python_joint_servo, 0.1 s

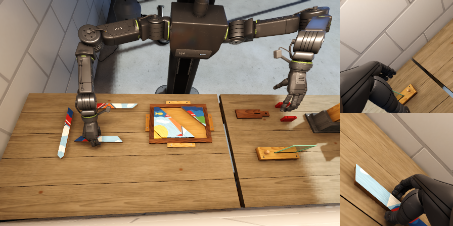R joints 101 71 -119 82 88 -36 13, 572 -464 21, 0 0 -100, 100 1 0, 34, tips 13 15 105, 20 62 106, 5 63 105, -8 34 55, -18 33 50. L joints 151 59 -126 107 -82 72 -137, 501 278 312, 0 0 -100, -100 0 0, 81, tips 13 10 103, 18 -89 104, 3 -90 105, -11 -90 102, -24 -88 86. Torso joints 614. Base. Camera 863 -179 826, -48 6 -87, 0 100 7
right.servo_j([1.769, 1.244, -2.080, 1.434, 1.538, -0.625, 0.232])
right.gripper.move(0.034)
right.move_thumb(0.013, 0.015, 0.105)
right.move_index(0.020, 0.062, 0.106)
right.move_middle(0.005, 0.063, 0.105)
right.move_ring(-0.008, 0.034, 0.055)
right.move_little(-0.018, 0.033, 0.050)
left.servo_j([2.632, 1.023, -2.193, 1.862, -1.437, 1.264, -2.389])
left.gripper.move(0.081)
left.move_thumb(0.013, 0.010, 0.103)
left.move_index(0.018, -0.089, 0.104)
left.move_middle(0.003, -0.090, 0.105)
left.move_ring(-0.011, -0.090, 0.102)
left.move_little(-0.024, -0.088, 0.086)
torso.move(0.614)
base.move(0.000, 0.000, 0.000)

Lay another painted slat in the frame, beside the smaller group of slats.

right.servo_j([1.757, 1.240, -2.081, 1.428, 1.537, -0.611, 0.234])
right.gripper.move(0.026)
right.move_thumb(0.013, 0.019, 0.105)
right.move_index(0.020, 0.055, 0.106)
right.move_middle(0.005, 0.058, 0.105)
